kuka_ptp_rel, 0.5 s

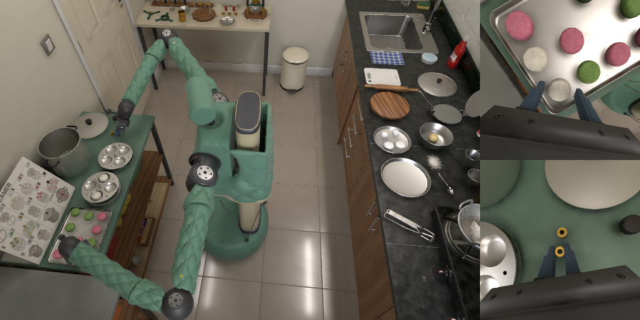R joints 117 53 -122 131 -115 58 71, 677 -183 806, 48 13 -87, 26 -97 -1, 17. L joints 110 93 -107 118 96 -78 -21, 593 574 816, 20 -19 -96, -70 -71 0, 58. Torso joints 453. Base. Camera -198 1069 2274, 7 -60 -80, -100 -9 -2

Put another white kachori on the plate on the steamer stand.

R: GRIP(0.0)
L: PTP_REL {A1 -1.01, A2 0.05, A3 -0.39, A4 -0.03, A5 -0.45, A6 1.22, A7 -0.19}
L: GRIP(49.0)
